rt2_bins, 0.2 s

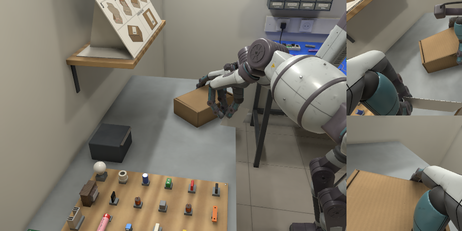R 622 -66 850, 24 19 -95, 62 -79 0, 119, tips 21 -32 141, 30 148 140, 6 151 140. L 565 200 962, 0 0 -100, -93 36 0, 0, tips 21 -38 152, 29 -54 152, 6 -59 154. Base. Camera 580 1011 1467, 16 -82 -55, -98 -18 -1

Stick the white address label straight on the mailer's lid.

0 128 128 128 128 128 128 0 128 127 127 128 129 128 128 129 128 128 128 128 128 128 128 254 129 127 128 128 128 128 128 128 128 128 128 128
